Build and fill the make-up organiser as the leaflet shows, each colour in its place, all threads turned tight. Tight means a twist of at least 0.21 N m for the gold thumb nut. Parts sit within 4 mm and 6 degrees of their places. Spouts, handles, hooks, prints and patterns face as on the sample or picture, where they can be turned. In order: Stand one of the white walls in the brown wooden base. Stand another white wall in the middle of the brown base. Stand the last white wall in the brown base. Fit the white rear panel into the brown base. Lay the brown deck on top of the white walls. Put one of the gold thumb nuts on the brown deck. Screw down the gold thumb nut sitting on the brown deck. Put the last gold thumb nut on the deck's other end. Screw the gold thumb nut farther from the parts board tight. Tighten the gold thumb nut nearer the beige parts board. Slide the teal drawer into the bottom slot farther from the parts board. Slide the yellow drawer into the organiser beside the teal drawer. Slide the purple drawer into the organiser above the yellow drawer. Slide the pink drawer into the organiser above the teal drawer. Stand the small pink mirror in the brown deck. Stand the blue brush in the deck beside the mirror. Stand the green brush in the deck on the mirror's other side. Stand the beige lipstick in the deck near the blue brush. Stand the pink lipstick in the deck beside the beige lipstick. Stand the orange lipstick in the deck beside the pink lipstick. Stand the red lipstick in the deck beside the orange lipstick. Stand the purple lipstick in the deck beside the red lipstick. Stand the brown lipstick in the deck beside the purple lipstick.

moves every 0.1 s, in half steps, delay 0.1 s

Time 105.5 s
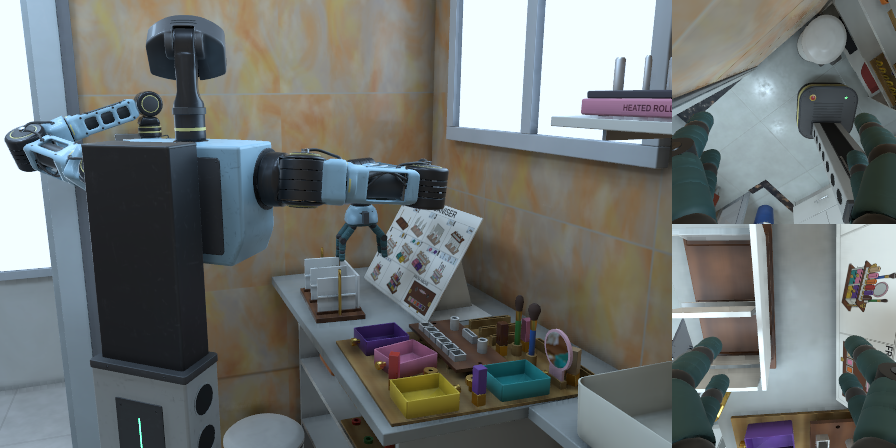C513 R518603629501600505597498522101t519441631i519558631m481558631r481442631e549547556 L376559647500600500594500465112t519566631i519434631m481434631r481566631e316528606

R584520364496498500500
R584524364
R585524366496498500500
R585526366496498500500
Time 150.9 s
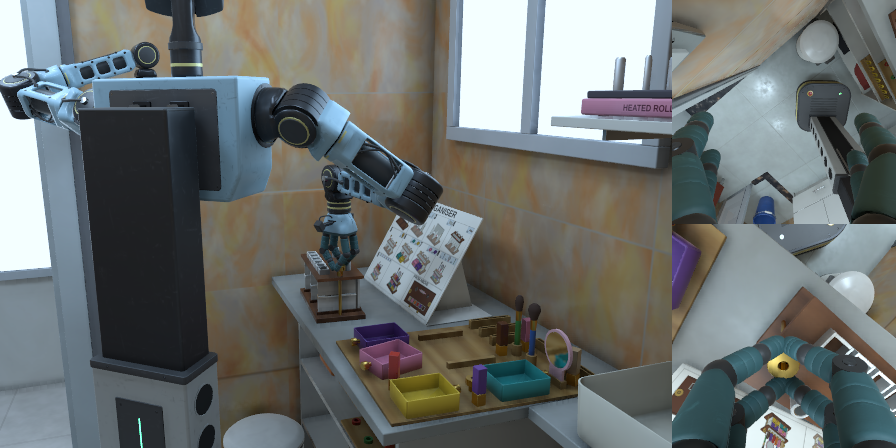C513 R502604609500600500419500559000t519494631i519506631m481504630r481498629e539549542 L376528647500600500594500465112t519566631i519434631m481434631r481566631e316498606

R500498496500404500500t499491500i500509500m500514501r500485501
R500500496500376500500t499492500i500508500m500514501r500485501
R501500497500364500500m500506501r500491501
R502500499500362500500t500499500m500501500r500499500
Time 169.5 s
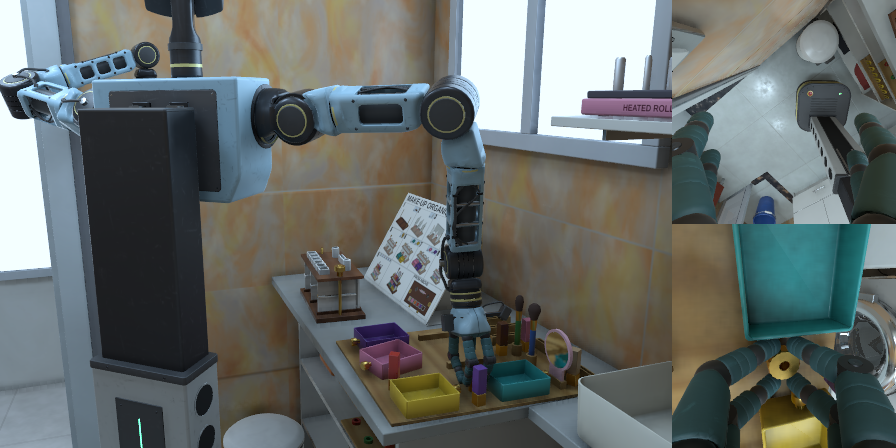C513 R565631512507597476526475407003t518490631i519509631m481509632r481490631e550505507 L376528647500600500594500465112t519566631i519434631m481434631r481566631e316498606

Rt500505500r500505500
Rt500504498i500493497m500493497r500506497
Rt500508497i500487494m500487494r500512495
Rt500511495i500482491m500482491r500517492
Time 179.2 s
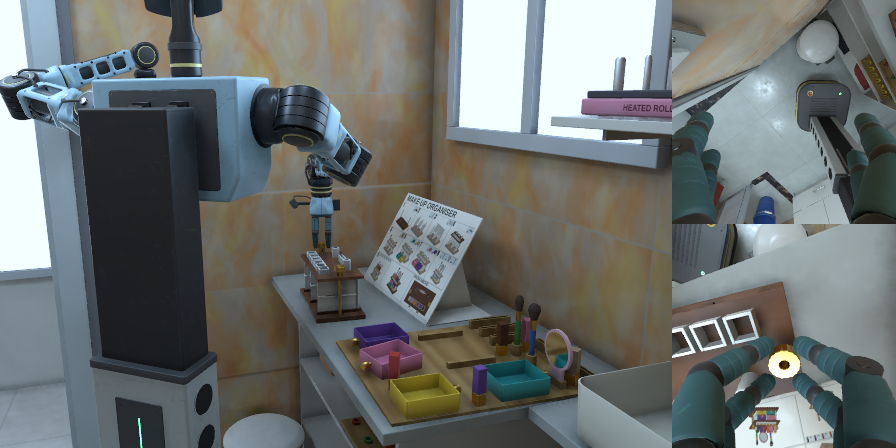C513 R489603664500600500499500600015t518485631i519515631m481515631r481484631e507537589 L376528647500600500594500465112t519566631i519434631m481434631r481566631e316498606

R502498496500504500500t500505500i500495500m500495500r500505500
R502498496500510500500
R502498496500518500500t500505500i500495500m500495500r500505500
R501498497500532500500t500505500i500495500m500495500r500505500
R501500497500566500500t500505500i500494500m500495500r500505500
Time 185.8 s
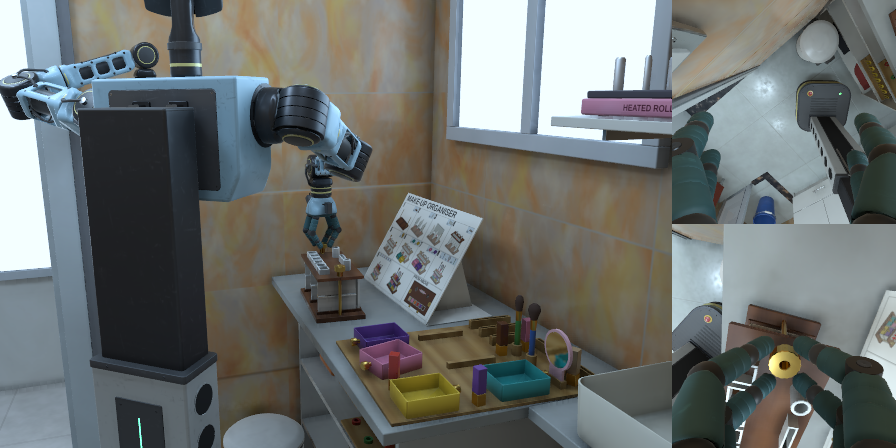C513 R489603663500600500583500556015t519485631i519515631m481515631r481485631e508535590 L376528647500600500594500465112t519566631i519434631m481434631r481566631e316498606

R502498496500362500500
R502498496500370500500
R501498497500408500500
R501498497500450500500
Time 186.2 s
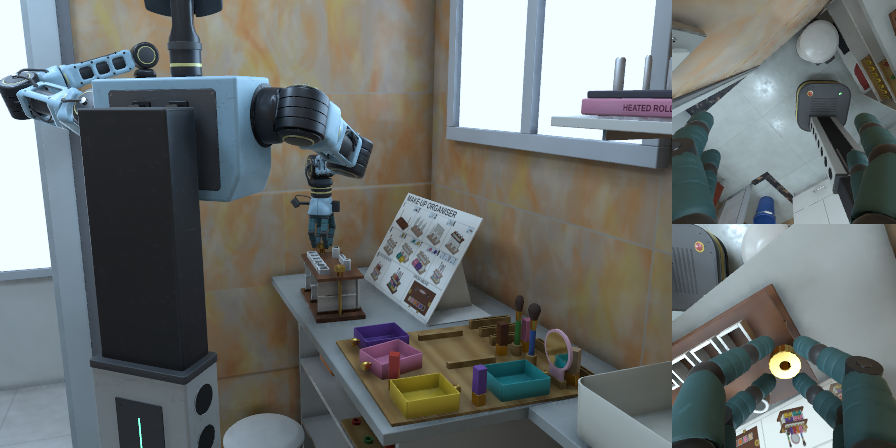C513 R489603664500600500519500598015t519485632i519515631m481515631r481485631e508533590 L376528647500600500594500465112t519566631i519434631m481434631r481566631e316498606

hold
hold
hold
hold
R502498496500504500500t500506500i500495500m500494500r500506500
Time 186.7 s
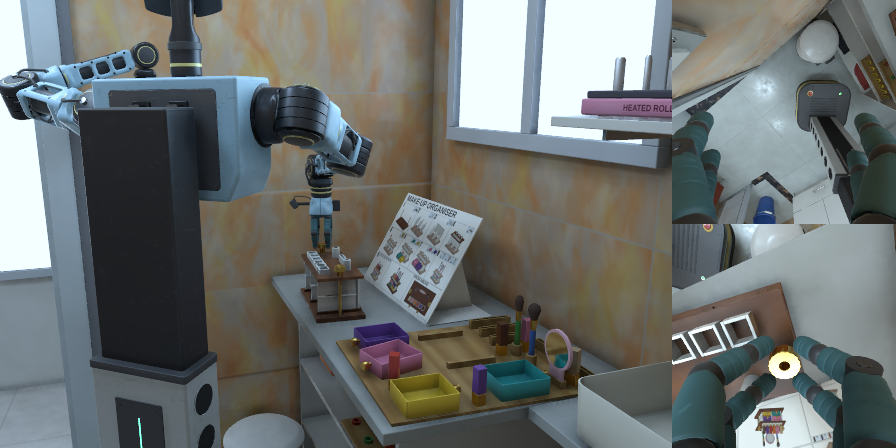C513 R489603664500600500505500600015t519485631i519515631m481515631r481485631e508533590 L376528647500600500594500465112t519566631i519434631m481434631r481566631e316498606

R501498494500510500500
R500498496500518500500t500506500i500495500m500494500r500506500
R500500496501532502500t500506500i500494500m500494500r500506500
R501500497501564502500t500506500i500495500m500494500r500506500e494510499
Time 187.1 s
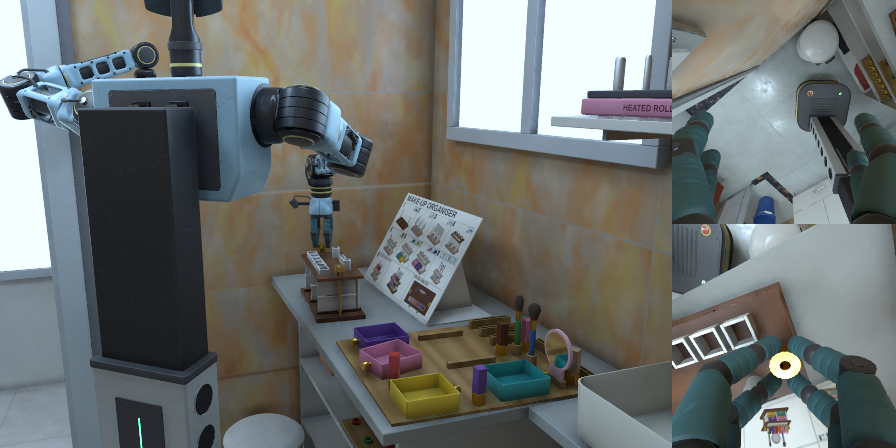C513 R489603663500600500512500599004t519491632i519511631m481510632r481491631e508533590 L376528647500600500594500465112t519566631i519434631m481434631r481566631e316498606

R502500496500598500500i500494500
R501498497500622500500t500505498i500494497m500492497r500507497
R501498497500632500500t500511494i500485492m500483491r500515492
R501500497500636500500t500516491i500478487m500476486r500522487
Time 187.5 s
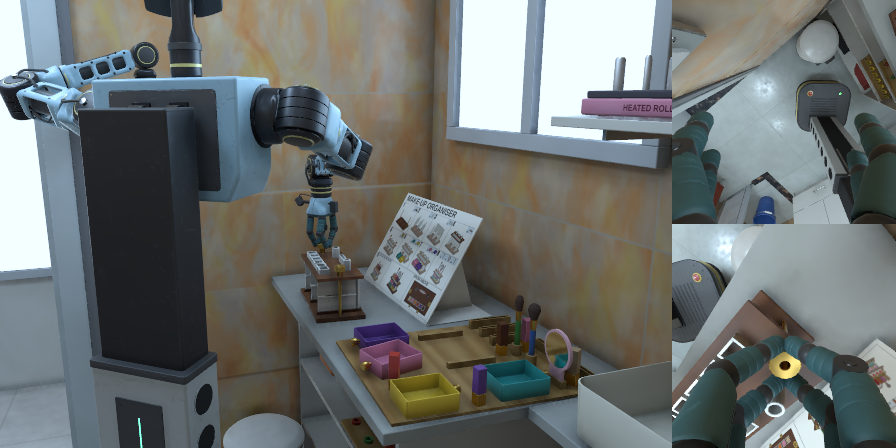C513 R489603664500600500563500578000t519494632i519507631m481508632r481494631e508534590 L376528647500600500594500465112t519566631i519434631m481434631r481566631e316498606

R502498496500636500500t499516491i500477487m500475486r500523487
R501498494500636500500m500476486r500522487
R500498496500634500500t499515492
R500498496500634500500e490510499
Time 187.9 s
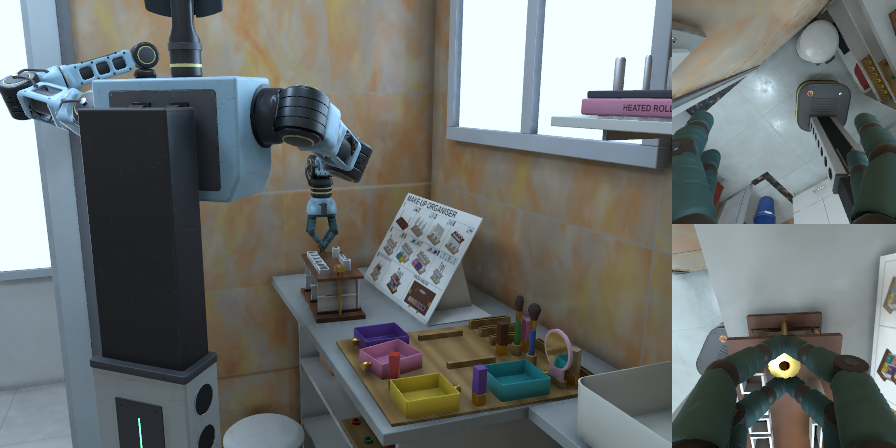C513 R489603664500600500600500509000t519496631i519506631m481505631r481498630e507535590 L376528647500600500594500465112t519566631i519434631m481434631r481566631e316498606

R501498494500636500500
R501498494500636500500
R501498494500636500500
R501498494500634500500
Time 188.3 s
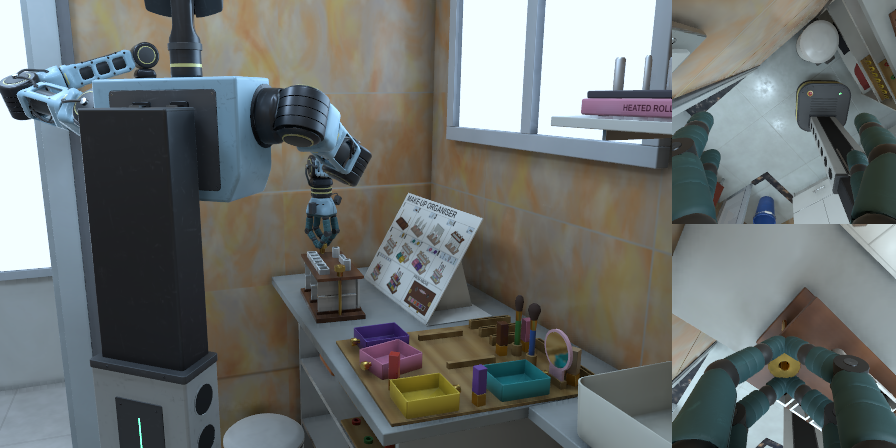C513 R489603664499600500576500435000t519496631i519506631m481505631r481498630e507537589 L376529647500600500594500465112t519566631i519434631m481434631r481566631e316498606

R501498494500634500500
R501498494500636500500
R501498494500636500500e486512500
R501498494500636500500
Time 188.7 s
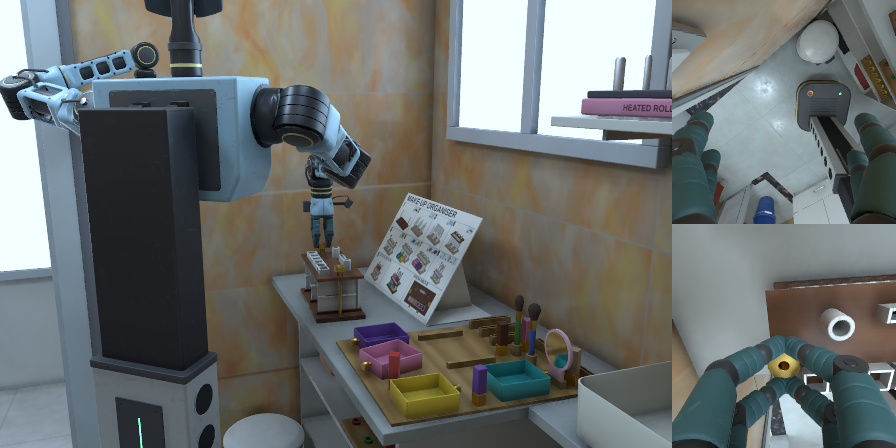C513 R489603664500600500507500400000t519496631i519506631m481504631r481498630e506538589 L376529647500600500594500465112t519566631i519434631m481434631r481566631e316498606

R501498494500636500500
R501498494500636500500
R501498494500634500500
R501498494500634500500
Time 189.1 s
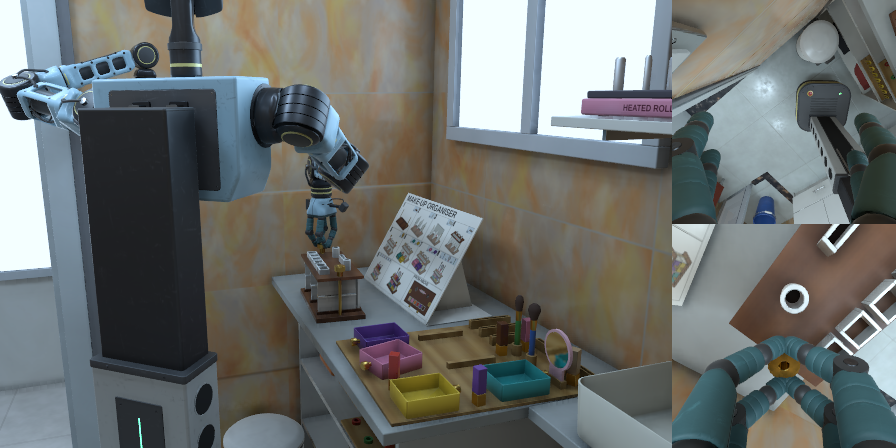C513 R489603664500600500433500425000t519496631i519506631m481504631r481498630e505540588 L376529647500600500594500465112t519566631i519434631m481434631r481566631e316498606

R501498494500634500500
R501498494500636500500
R501498494500636500500
R498498494501636502500e484512501
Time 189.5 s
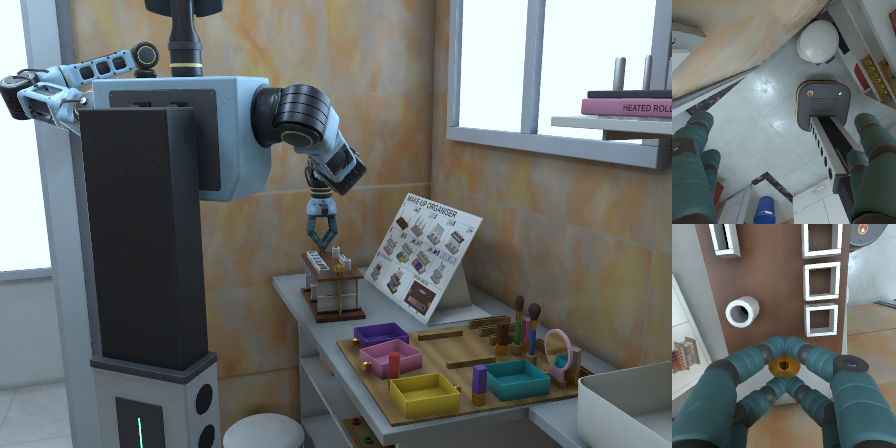C513 R489603664500600500400500495000t519496631i519506631m481505631r481498630e503542588 L376529647500600500594500465112t519566631i519434631m481434631r481566631e316498606

R498498494501634502500
R500498496501634502500
R501498494500628500500
R500498496500592500500
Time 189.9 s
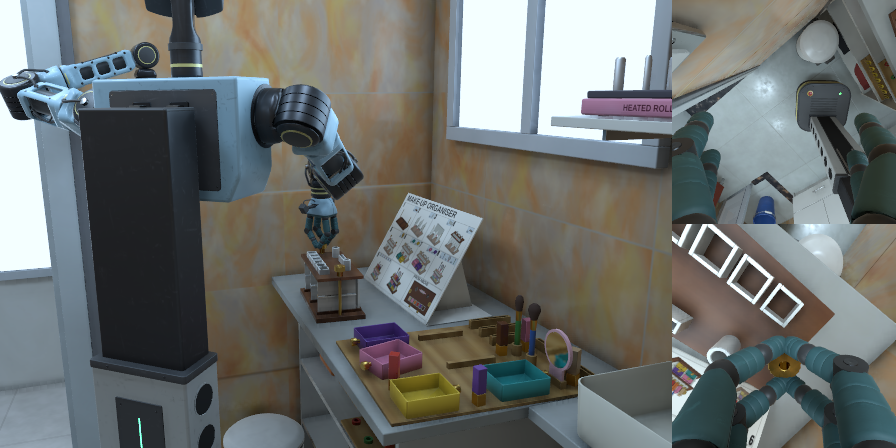C513 R489603664500600500426500568000t519496631i519506631m481505631r481498630e501544587 L376528647500600500594500465112t519566631i519434631m481434631r481566631e316498606

R500498496
hold
hold
hold
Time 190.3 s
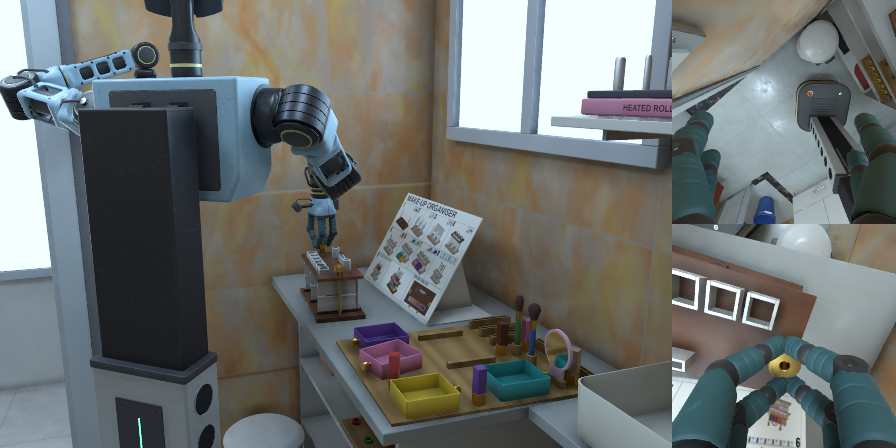C513 R489603664500600500450500587000t519496631i519506631m481505631r481498630e500544587 L376528647500600500594500465112t519566631i519434631m481434631r481566631e316498606

R500498496500500500500t499511495i500484492m500484491r500512493
R500498496500498500500t499509495i500486493m500486492r500510494
R500498496500492500500t499501498i500495497m500496496r500501498
R500498496500464500500t500493500i500505500m500506500r500491501
R500498496500424500500t500490501i500509501m500511501r500487502
R501496494500388500500m500512501r500486502
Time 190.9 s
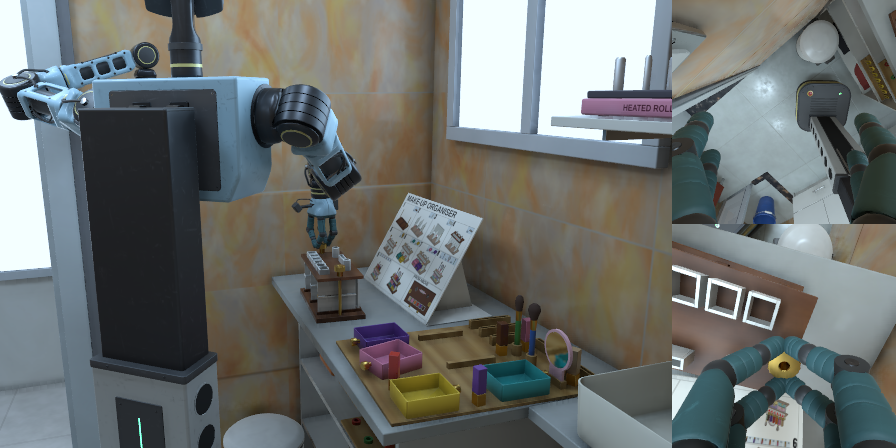C513 R489603664500600500445500584000t519493631i519507630m481505630r481497629e500544587 L376529647500600500594500465112t519566631i519434631m481434631r481566631e316498606

R501498494500370500500t500495500i500507500m500510500r500488501
R502498496500364500500i500503499m500506500r500496500
R503500498500362500500m500501500r500501500
R503498498500360500500m500498500r500502500e502492503
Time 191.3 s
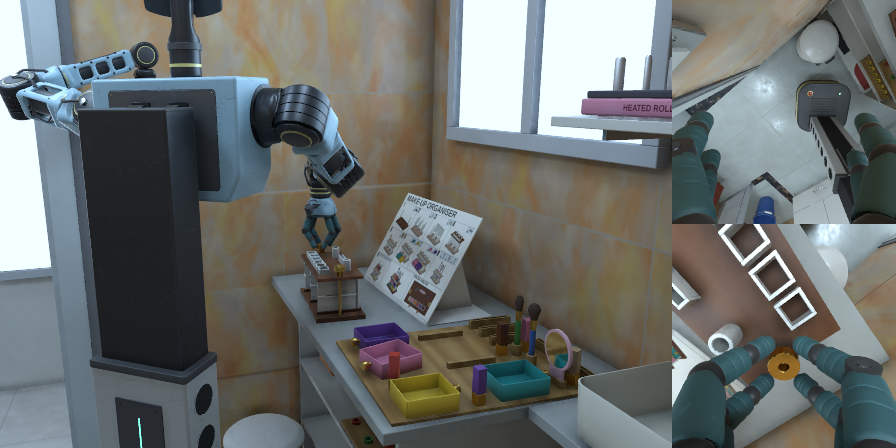C513 R489603663500600500404500529014t519485631i519515631m481517631r481483631e502542588 L376528647500600500594500465112t519566631i519434631m481434631r481566631e316498606

R501498497500360500500i500499500
R500498496500362500500
R500498496500362500500
R502498496500362500500
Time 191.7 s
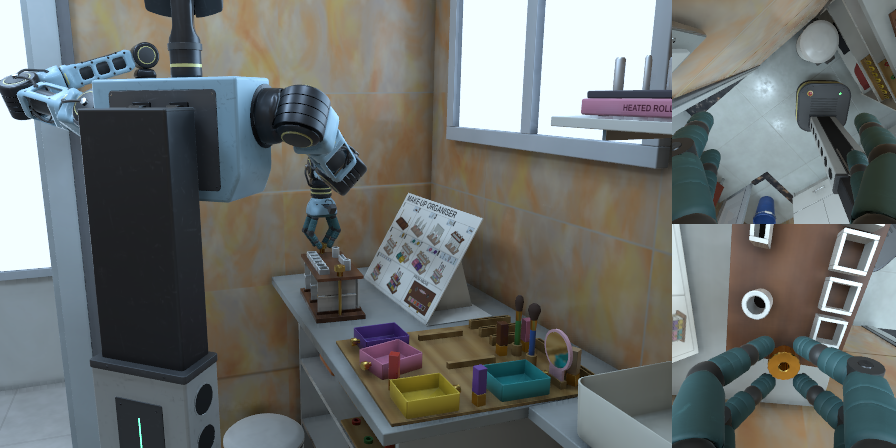C513 R489603663500600500414500449014t519485631i519515631m481516631r481484631e504541588 L376528647500600500594500465112t519566631i519434631m481434631r481566631e316498606

R502498496500362500500
R502498496500362500500
R501498497501360502500
R501498497501360502500
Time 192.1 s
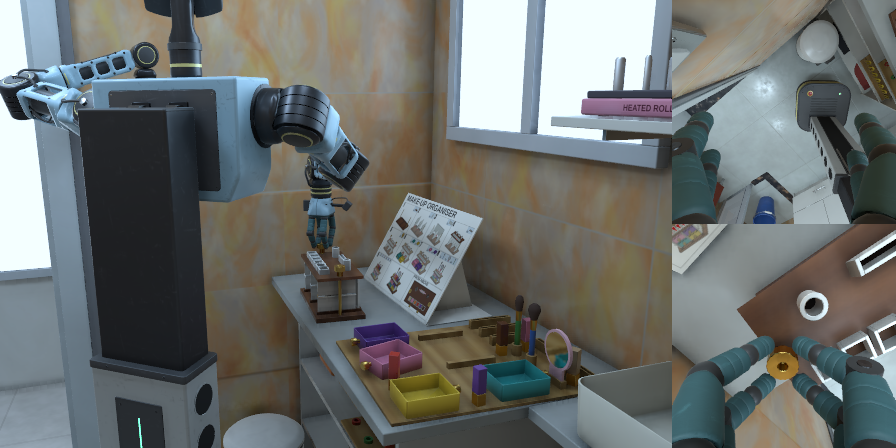C513 R489603663500600500478500403014t519485631i519515631m481515631r481485631e505539589 L376528647500600500594500465112t519566631i519434631m481434631r481566631e316498606

R502498496500362500500
R502498496502362499500
R502498496502362499500
R501500497500362500500e498494501
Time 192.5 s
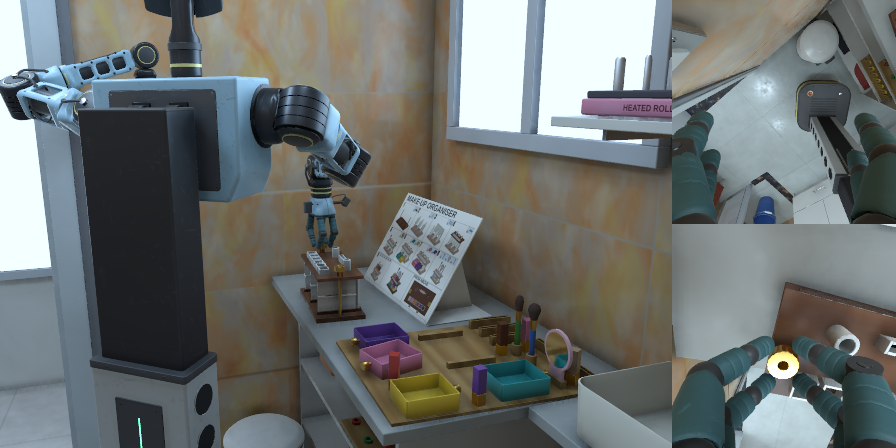C513 R489603663500600500556500417014t519485631i519515631m481515631r481485631e506537589 L376528647500600500594500465112t519566631i519434631m481434631r481566631e316498606

R501498497500362500500
R501498497500360500500
R501498497500360500500
R501498497500362500500
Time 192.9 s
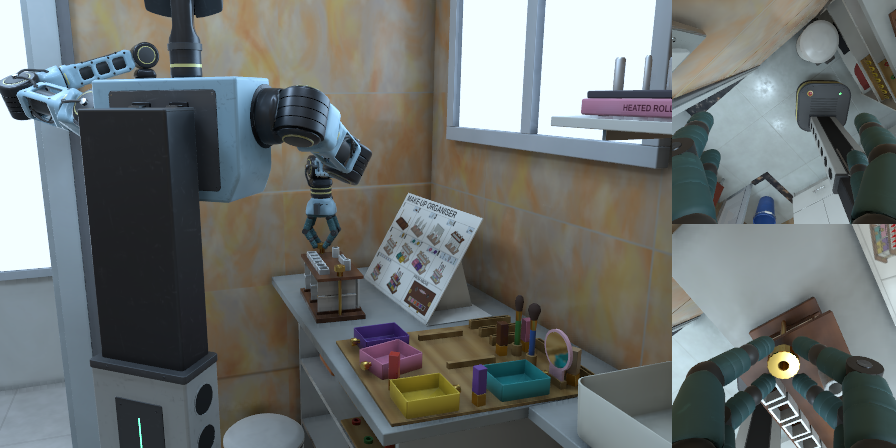C513 R489603664500600500599500484014t519485631i519515631m481515631r481485631e507536589 L376528647500600500594500465112t519566631i519434631m481434631r481566631e316498606

R502500496500362500500
R502498496500386500500
R502498496500428500500
hold
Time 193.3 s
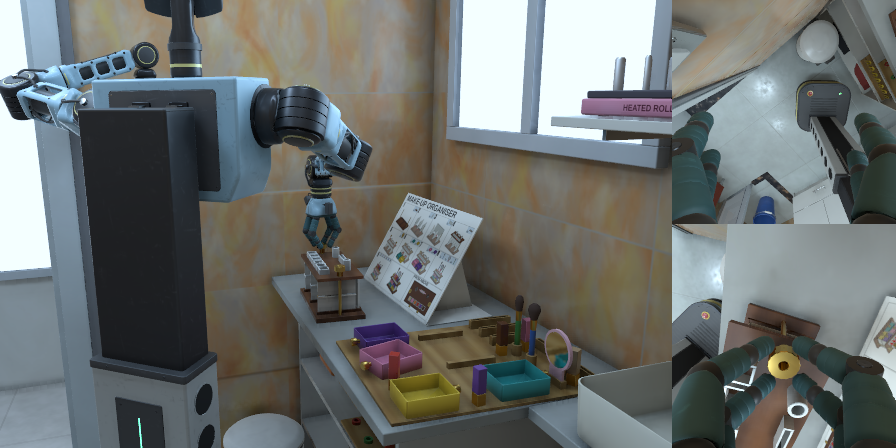C513 R489603664500600500581500559014t519485631i519515631m481515631r481485631e508535590 L376528647500600500594500465112t519566631i519434631m481434631r481566631e316498606

hold
hold
hold
R500498496501504502500t500505500i500496500m500496500r500505500
R500498496501510502500
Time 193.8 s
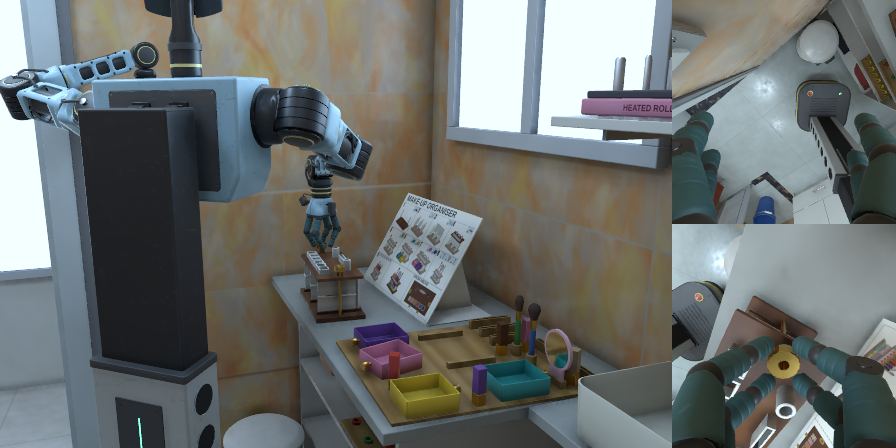C513 R489603664500600500572500569014t519485631i519515631m481515631r481485631e508534590 L376528647500600500594500465112t519566631i519434631m481434631r481566631e316498606

R500498496500520500500t500505500m500496500r500505500
R501498497500532500500t500505500i500496500m500496500r500505500
R501498497500566500500t500505500i500496500m500496500r500505500
R501498497500600500500t500505500m500496500r500505500
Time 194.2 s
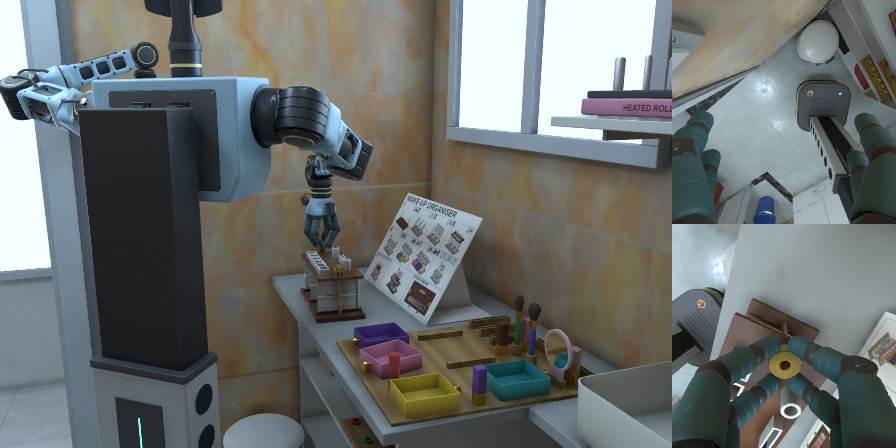C513 R489603664500600500578500562004t519491631i519511631m481511631r481490631e508534590 L376528647500600500594500465112t519566631i519434631m481434631r481566631e316498606

R501500494500624500500i500496500m500496500r500505500e490512499
R501500494500632500500t499500500i500496500m500501500r500503500
R502500496500634500500t500503498i500497498m500496498r500504498
R502500496500636500500t500509495i500489494m500487494r500511494
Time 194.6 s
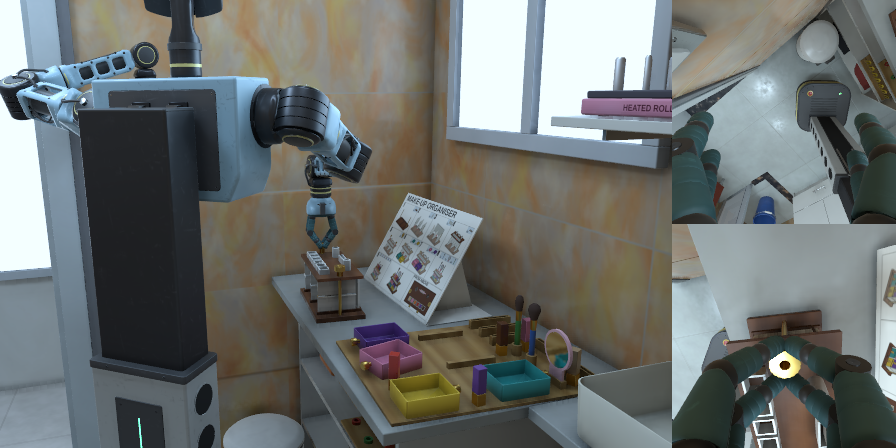C513 R489603664500600500600500503000t519493632i519508631m481509631r481494632e507536590 L376528647500600500594500465112t519566631i519434631m481434631r481566631e316498606

R501500494501636502500t500515492i500483490m500479489r500518489
R501498494500638500500t500515492i500480488m500478488r500521487
R501498494500638500500i500481489r500520488
R500498496500636500500
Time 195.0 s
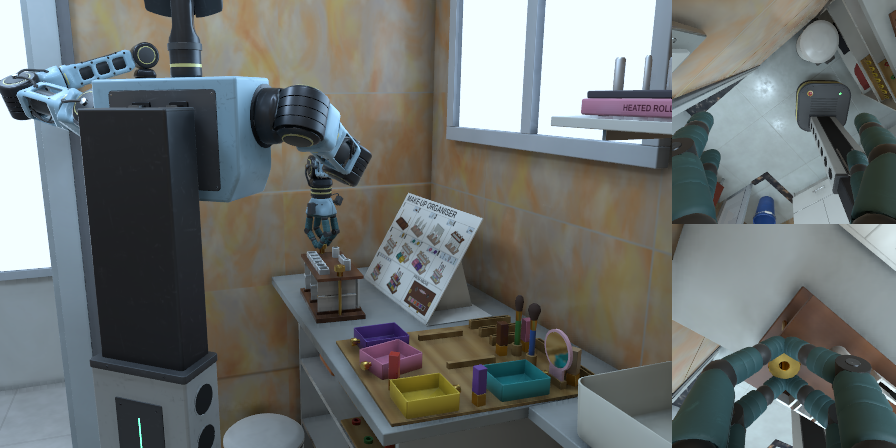C513 R489603664500600500572500430000t519495630i519506630m481507630r481496630e507537589 L376529647500600500594500465112t519566631i519434631m481434631r481566631e316498606

R501498497500636500500t499514493m500482490r500517490e486510497
R502498496500636500500
R501498494500636500500
R501498494500636500500
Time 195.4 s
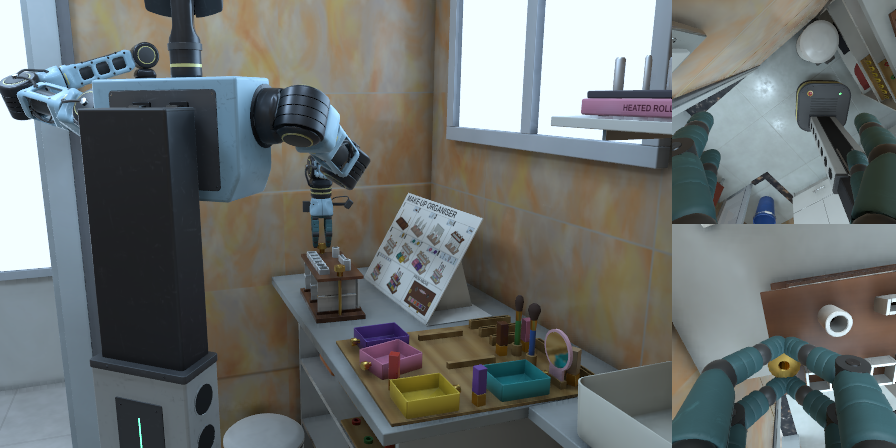C513 R489603664500600500499500400000t519495630i519506630m481505630r481498629e505539589 L376528647500600500594500465112t519566631i519434631m481434631r481566631e316498606

R501498494500636500500
R501498494500638500500
R501498494500638500500
R501498494500638500500
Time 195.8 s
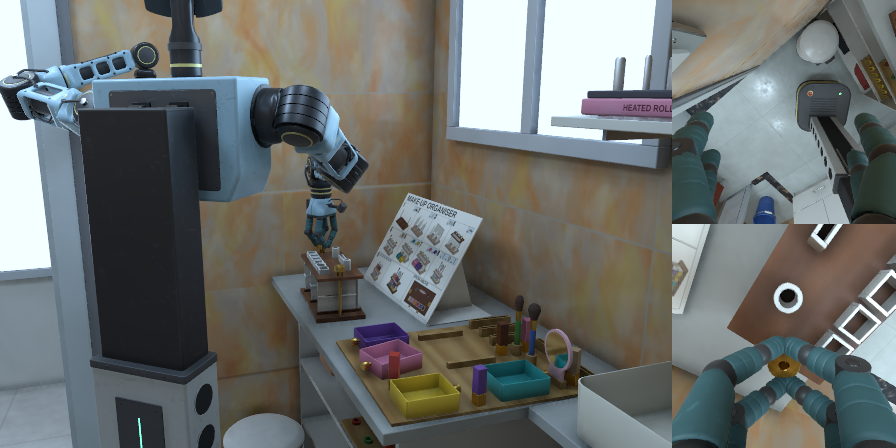C513 R489603664500600500428500431000t519495630i519506630m481505630r481498629e504540588 L376529647500600500594500465112t519566631i519434631m481434631r481566631e316498606

R501498494500636500500e483510499
R501498494501636502500
R500498496501636502500
R500498496501636502500
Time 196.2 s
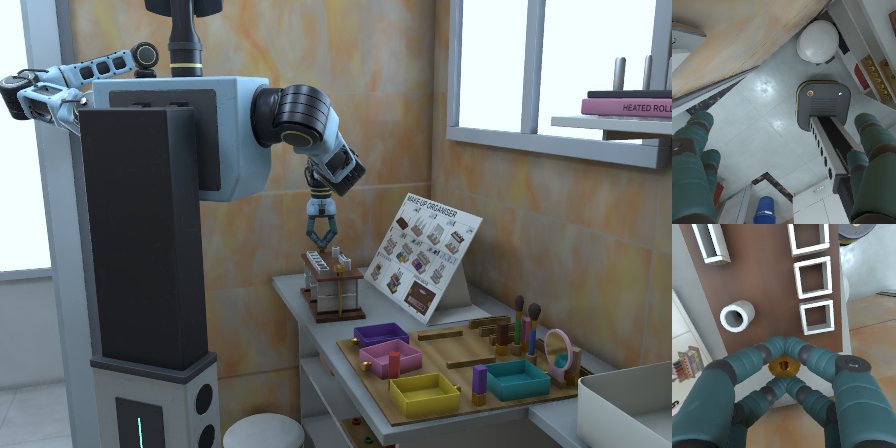C513 R489603664500600500400500505000t519495630i519506630m481505630r481498629e503542588 L376529647500600500594500465112t519566631i519434631m481434631r481566631e316498606

R500498496500636500500
R500498496500630500500
R500498496500592500500
R500498496500550500500
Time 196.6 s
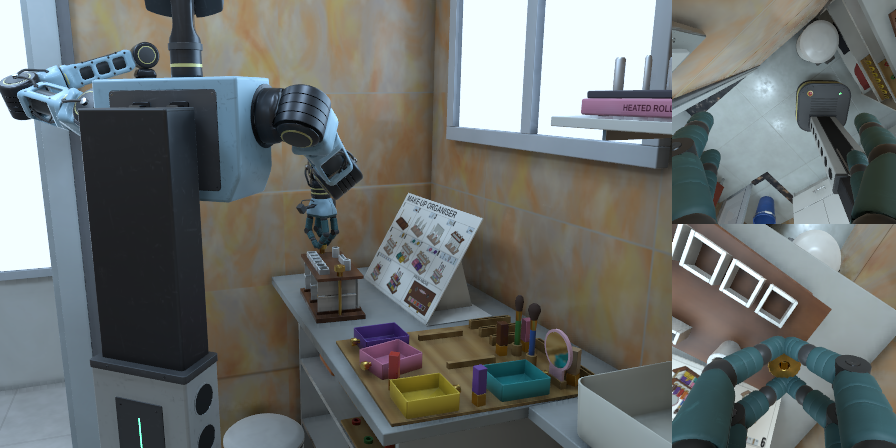C513 R489604664500600500433500574000t519495630i519506630m481505630r481499629e501544587 L376528647500600500594500465112t519566631i519434631m481434631r481566631e316498606

hold
hold
hold
hold
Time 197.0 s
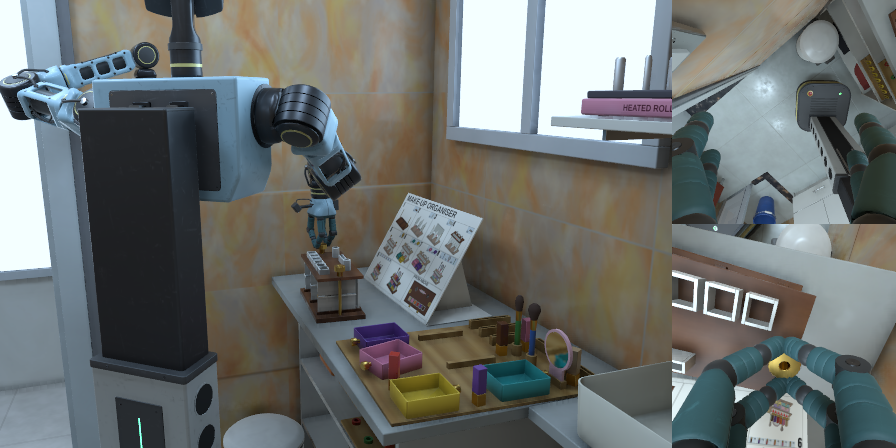C513 R489604664500600500451500587000t519495630i519506630m481505630r481499629e500544587 L376528647500600500594500465112t519566631i519434631m481434631r481566631e316498606

R500498496501492502500t499506498i500491497m500491496r500506497
R500498496501480502500t500498501i500502501m500501501r500496502
R500498496500444500500t500490501i500510501m500510501r500487502
R500498496500404500500i500508501m500512501r500485502
R500498496500374500500t499492500i500507501m500512501r500485501
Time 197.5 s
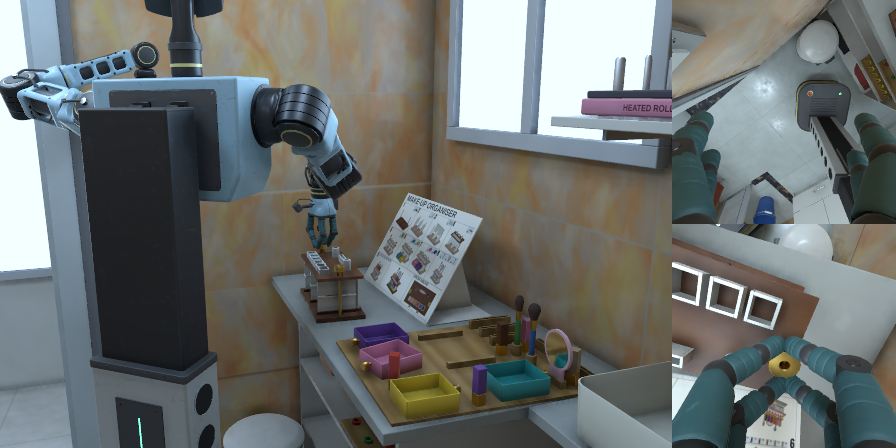C513 R489603664500600500442500581000t519492631i519509631m481507630r481495630e501544587 L376528647500600500594500465112t519566631i519434631m481434631r481566631e316498606

R501498497500364500500i500503500m500508500r500492500
R502498496500362500500t500499500i500501500m500502500r500499500
R502498496500362500500m500498500r500502500e502492503
R502498496500362500500
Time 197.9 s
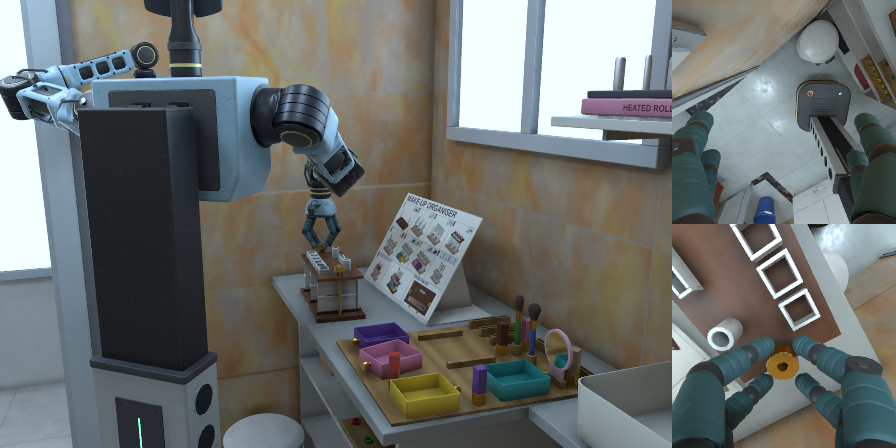C513 R489603664500600500402500519015t518484631i519515631m481518631r481482631e503542588 L376528647500600500594500465112t519566631i519434631m481434631r481566631e316498606

R501500497500362500500
R501498497500362500500
R501498497500360500500
R502498496500360500500
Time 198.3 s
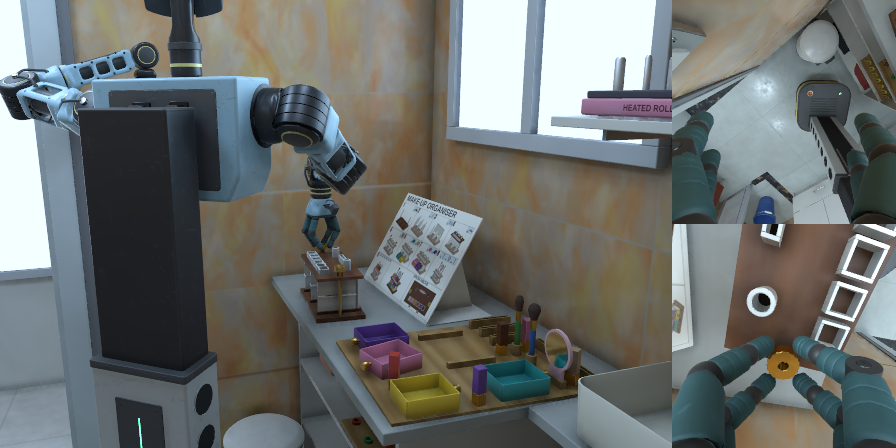C513 R489604664500600500419500442014t519485631i519515631m481515631r481485631e503541588 L376528647500600500594500465112t519566631i519434631m481434631r481566631e316498606

R502500496500362500500
R502498496501362502500
R502498496501362502500
R501498494500362500500
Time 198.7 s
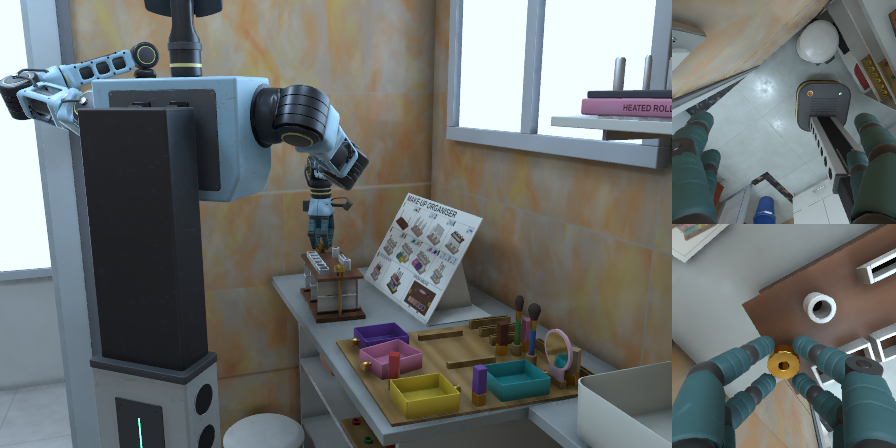C513 R489604664500600500487500401014t519485631i519515631m481515631r481485631e505539589 L376528647500600500594500465112t519566631i519434631m481434631r481566631e316498606

R501498497502362499500
R501498497502362499500
R501498497501360502500e499496503
R502498496500360500500
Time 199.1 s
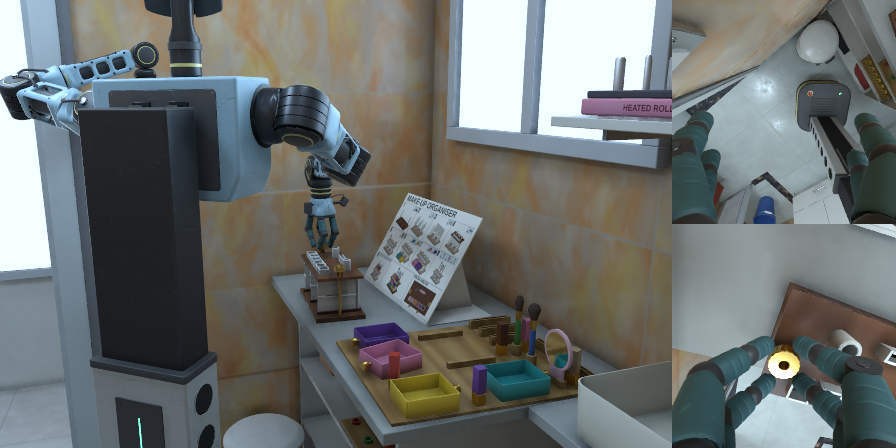C513 R489603664500600500563500423014t519485631i519515631m481515631r481485631e506537589 L376528647500600500594500465112t519566631i519434631m481434631r481566631e316498606

R501498497500360500500
R501498497500362500500
R502498496500362500500
R501498494500362500500
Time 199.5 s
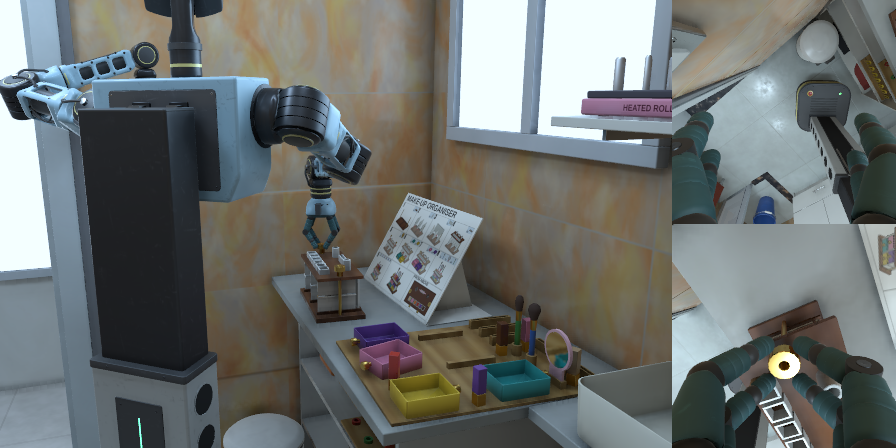C513 R489603664500600500600500494014t519485631i519515631m481515631r481485631e507536590 L376528647500600500594500465112t519566631i519434631m481434631r481566631e316498606

R502498496500368500500
R501498497500406500500
hold
hold
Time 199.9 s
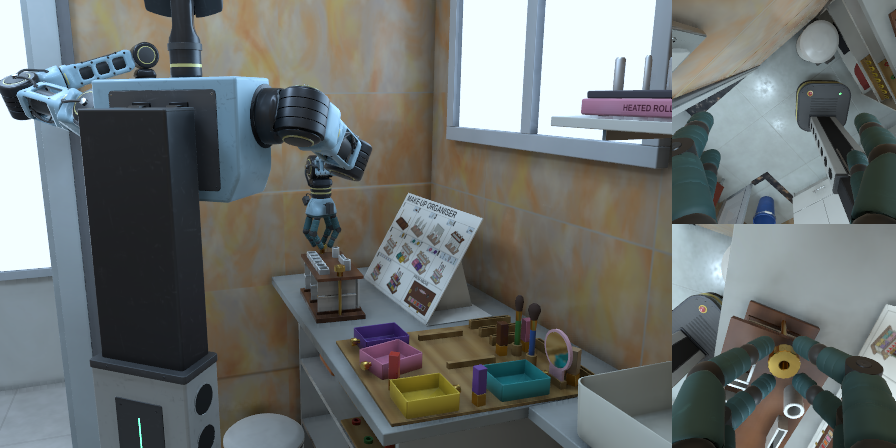C513 R489603664500600500577500563014t519485631i519515631m481515631r481485631e508534590 L376528647500600500594500465112t519566631i519434631m481434631r481566631e316498606

R501500494501496502500
hold
hold
R501498497
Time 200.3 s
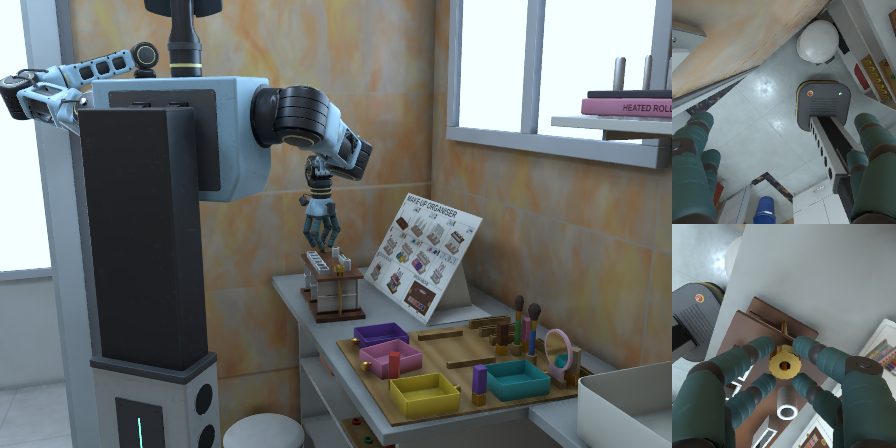C513 R489604663500600500572500569014t519485631i519515631m481515631r481485631e508534590 L376529647500600500594500465112t519566631i519434631m481434631r481566631e316498606

R502498499500502500500t500505500i500495500m500495500r500505500
R502496499500506500500
R503498498500514500500t500506500i500495500m500495500r500505500
R502498496500524500500t500506500i500495500m500495500r500505500
